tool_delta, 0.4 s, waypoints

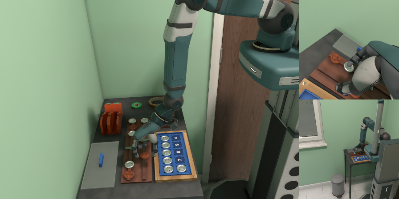R -56 653 689, -1 98 -22, -100 -2 -4, 30, tips 15 15 124, 15 78 126, 6 43 74. Base. Camera 1550, -3 51 86, 100 6 0

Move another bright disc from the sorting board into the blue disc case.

R481561524501491495501t500500500i500500500m500500500 B500500500
